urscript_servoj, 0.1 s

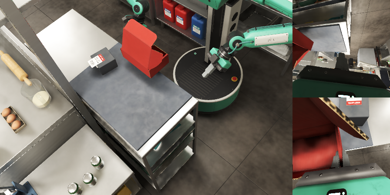R joints 107 36 -126 126 -125 63 -79, 533 -153 1000, 46 0 -89, 0 -100 0, 9. L joints 99 90 -107 136 56 -47 -140, 500 348 1089, 66 -22 -72, 32 95 1, 0. Torso joints 722. Base. Camera 1113 798 2161, -27 -45 -85, -72 68 -14
servoj([1.8619, 0.6294, -2.1974, 2.1968, -2.1882, 1.1070, -1.3766]) # right
rq_move(234) # right
servoj([1.7232, 1.5710, -1.8707, 2.3815, 0.9849, -0.8167, -2.4448]) # left
rq_move(255) # left
set_torso([0.722])
set_base([0.000, 0.000, 0.0000])

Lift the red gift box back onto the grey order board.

servoj([1.8623, 0.6296, -2.1960, 2.2004, -2.1908, 1.1085, -1.3723]) # right
rq_move(241) # right
servoj([1.7235, 1.5754, -1.8706, 2.3828, 0.9866, -0.8148, -2.4483]) # left
rq_move(254) # left
set_base([0.008, -0.012, 0.0049])
